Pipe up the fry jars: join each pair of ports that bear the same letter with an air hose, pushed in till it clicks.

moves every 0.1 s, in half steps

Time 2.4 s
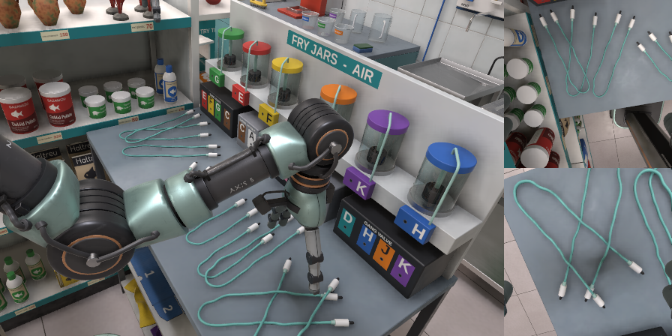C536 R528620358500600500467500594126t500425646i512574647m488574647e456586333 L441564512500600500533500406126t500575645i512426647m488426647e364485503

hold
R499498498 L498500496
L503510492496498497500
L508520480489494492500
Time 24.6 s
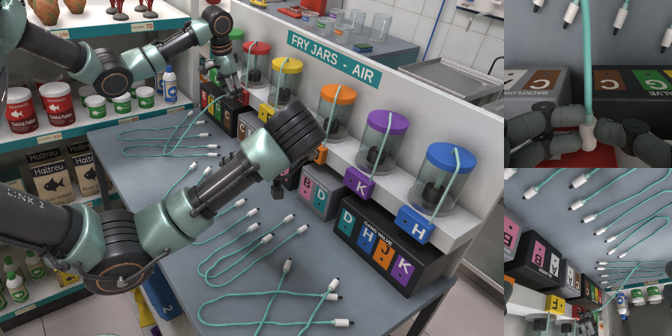C536 R513610405487574566402500480126t500425646i512574647m488574647e458609344 L495626518519598511450500587005t500512629i512491630m488489631e419596477

L507498505
L498500501
L496500497
L496500497
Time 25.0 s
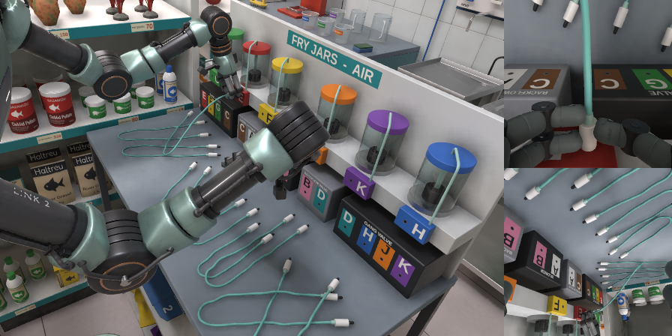C536 R515611405487574565402500480126t500425646i512574647m488574647e459609344 L495626518520597512450500587005t500513629i512491630m488489631e417598477

L496500497
hold
hold
hold
Lt500488492i500508495m500510494
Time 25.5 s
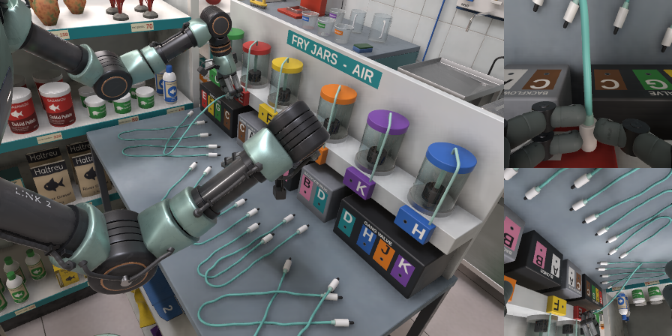C536 R514611405487574565402500480126t500425646i512574647m488574647e458609344 L494626518520597511450500587005t500513629i512491630m488489631e417598477

Lt500499498i500498499m500500498
Lt500507500i500491501m500493500
Lt500509501i500490501m500491500
Lt500509502i500491501m500491501
Lt500504500i500496500m500496500
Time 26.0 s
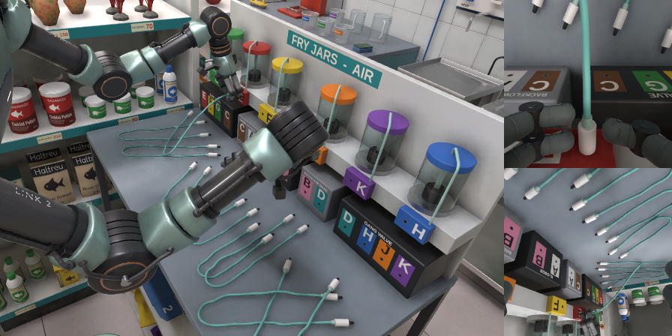C536 R514611405487574565402500480126t500425646i512574647m488574647e458609344 L494627518520597511450500587022t500521630i512481631m488481631e416598477

Lt500500499i500499500m500499500
L496494497t500499500m500501500
L488478499t500499500
L474462506500496500500
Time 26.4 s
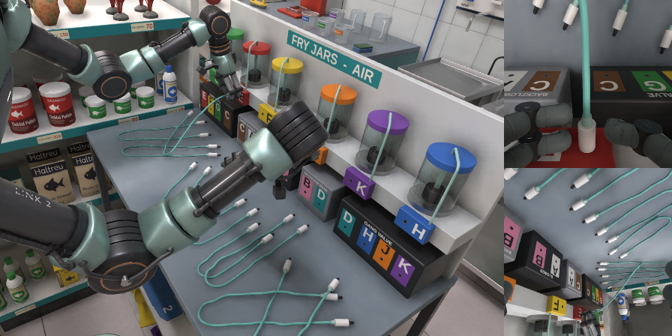C536 R514611405487574565402500480126t500425646i512574647m488574647e458609344 L493625518520597511450500587024t500521629i512480631m488480631e416598478

L446466526498490501500
L424482545497486504500
L418506559497484504500
L424528563498482501500
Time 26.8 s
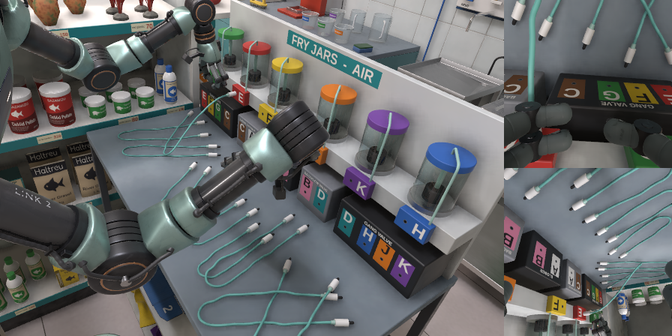C536 R514610405487574565402500480126t500425646i512574647m488574647e458609344 L480622527517598512442500582023t500521629i512480631m488480631e405596487

L440552564497482504500
L454566562497484504500
L462574560499484503500
L464574559499484503500
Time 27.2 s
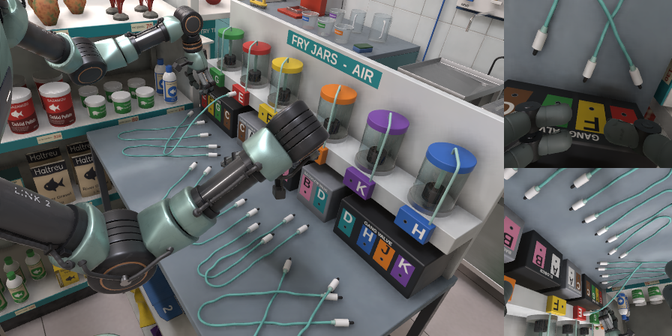C536 R514611405487574565402500480126t500425646i512574647m488574647e458609344 L469636541514598512432501574023t500521629i512480631m488480631e396595491

L462574560499484503500
L463570557499484503500
L471556545501488502500
L481538529500492500500
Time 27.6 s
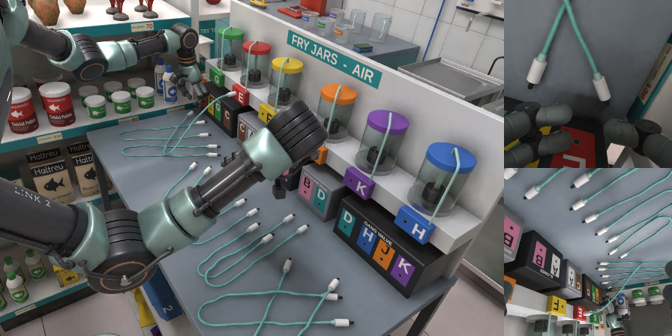C536 R514611406487575565402500480126t500425646i512574647m488574647e458609344 L461651554510599511425500566023t500521629i512480631m488480631e397593492

L490518511
hold
L498496496503500501500
hold
